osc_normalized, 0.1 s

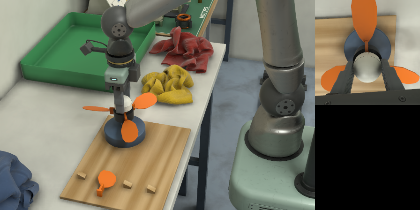R 428 160 115, 0 0 -100, 4 -100 0, 42. Camera 74 1066 816, 22 -77 -59, -96 -27 -1

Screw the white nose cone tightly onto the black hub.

[0.000, 0.000, 0.000, 0.000, 0.000, 0.000, 0.41]
